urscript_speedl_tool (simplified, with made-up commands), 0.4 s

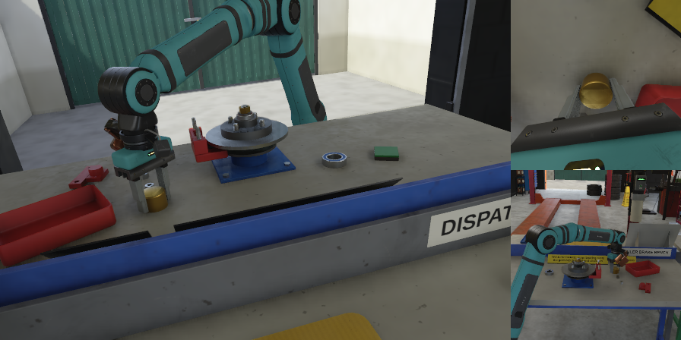R -237 354 661, 0 100 0, -57 0 -82, 50. Camera 371, -3 42 91, 100 8 0

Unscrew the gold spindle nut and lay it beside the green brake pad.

speedl(in_tool([-0.001, 0.002, -0.003, 0.00, -0.01, 0.00]), a=5)
rq_move(109)
